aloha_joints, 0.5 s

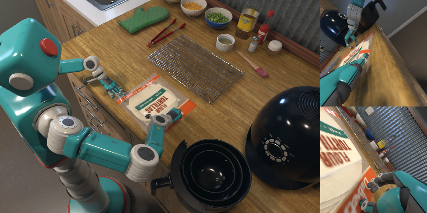R joints 65 60 -92 98 2 -30 85, 425 -199 15, 37 5 -93, 92 13 37, 18, tips 10 17 82, 15 45 83, 4 45 82, -7 26 43, -14 25 39. L joints 30 42 -40 102 83 -64 -36, 300 77 -2, -14 -18 -97, -34 93 -12, 19, tips 36 -69 49, 18 -94 64, 3 -101 67, -12 -96 64, -26 -80 58. Torso joints 425. Camera -5 -561 855, 41 43 -81, 73 -68 1
[0.517, 0.740, -0.697, 1.775, 1.447, -1.121, -0.636, 0.30, 0.036, -0.069, 0.049, 0.018, -0.094, 0.064, 0.003, -0.101, 0.067, -0.012, -0.096, 0.064, -0.026, -0.080, 0.058, 1.129, 1.055, -1.601, 1.704, 0.034, -0.528, 1.489, 0.28, 0.010, 0.017, 0.082, 0.015, 0.045, 0.083, 0.004, 0.045, 0.082, -0.007, 0.026, 0.043, -0.014, 0.025, 0.039, 0.425]

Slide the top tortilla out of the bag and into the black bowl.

[0.554, 0.709, -0.707, 1.751, 1.355, -1.084, -0.616, 0.30, 0.036, -0.069, 0.049, 0.018, -0.094, 0.065, 0.004, -0.101, 0.068, -0.011, -0.096, 0.064, -0.026, -0.081, 0.057, 1.122, 1.052, -1.599, 1.698, 0.026, -0.526, 1.495, 0.39, 0.010, 0.011, 0.083, 0.016, 0.045, 0.083, 0.004, 0.045, 0.082, -0.007, 0.026, 0.043, -0.014, 0.025, 0.039, 0.424]
